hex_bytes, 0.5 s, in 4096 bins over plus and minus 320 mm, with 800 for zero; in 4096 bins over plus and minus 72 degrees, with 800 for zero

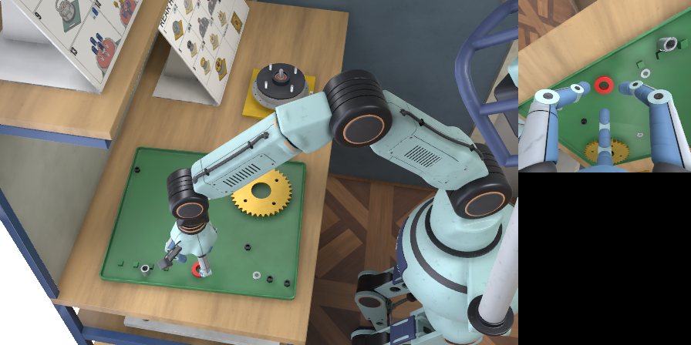R -122 1193 642, 0 100 0, -42 0 91, 49, tips 0 -33 147, 28 16 146, -28 16 147. Base. Camera 1255, 1 81 59, 100 -1 0

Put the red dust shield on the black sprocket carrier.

7F67F78B9800800800A8C800800800800800800800800800800800800
